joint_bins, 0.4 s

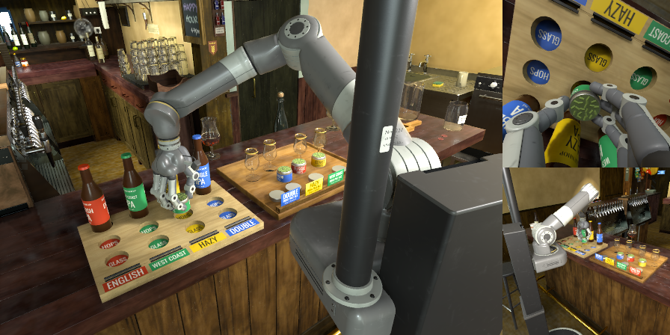R joints -1 57 60 94 -75 75 -72, 508 383 85, 0 -1 -100, -61 79 0, 51, tips 0 -40 175, 30 14 180, 0 34 178, -30 20 177. Torso joints 988. Base. Camera -376 403 622, 85 -25 -46, -29 -95 -4

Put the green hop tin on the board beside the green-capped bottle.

85 141 122 92 124 145 130 60 128 128 128 128 128 128 128 128 128 128 128 128 126 128 128 128
